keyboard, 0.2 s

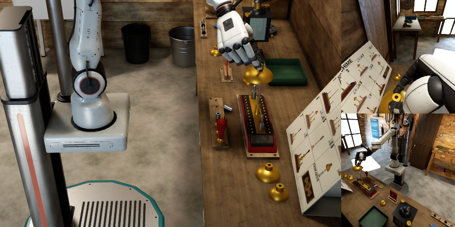R 283 748 1375, 56 82 -11, -19 0 -98, 8, tips 21 44 176, 23 82 178, 9 64 89, -14 61 80, -31 59 72. Base. Camera 1040, -1 57 82, 100 1 0

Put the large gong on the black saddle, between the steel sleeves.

> d3 f1 w8 x8
